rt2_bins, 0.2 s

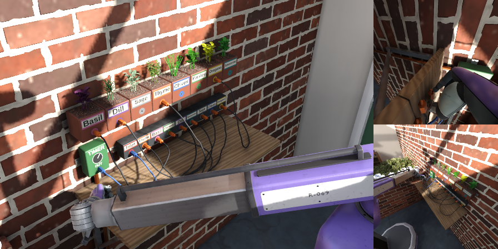R 751 324 19, -8 -82 -57, 100 -7 -4, 7, tips 15 29 122, 15 66 123, 6 36 87, -8 32 78, -18 32 70. Base. Camera -27 817 878, 58 -62 -53, -73 -68 0

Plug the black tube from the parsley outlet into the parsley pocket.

0 128 124 125 128 128 128 237 128 128 128 128 128 128 128 128 128 128 128 128 128 128 128 128 128 128
